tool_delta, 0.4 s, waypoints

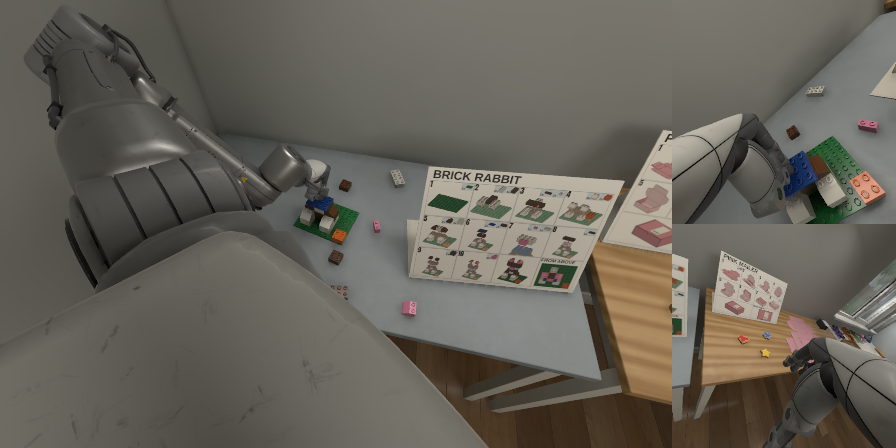R 657 411 -77, 0 100 0, 83 0 56, 104, tips 9 -10 133, 25 112 135, 7 113 135, -11 113 131. L -47 659 553, 0 100 0, -41 0 -91, 0, tips 22 -48 87, 19 -50 134, 7 -47 80, -11 -43 72. Base. Head 55 55. Camera 766, 0 82 57, 100 0 0

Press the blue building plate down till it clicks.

R500500500500500500500 L500502515500500500500t500500500i500499501m500500500r500500500 B500500500
